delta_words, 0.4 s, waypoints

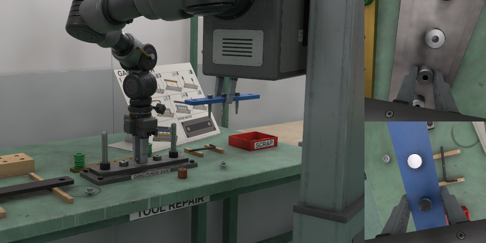R 132 246 1675, -14 98 -11, -60 0 80, 46. L -115 392 1490, 0 100 0, 59 0 -81, 25. Base. Camera 1293, 0 19 98, 100 -1 0

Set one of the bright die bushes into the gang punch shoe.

R up 4 near 1 tipaway 0 close 10 L near 1 tipaway 0 open 17 B500500500
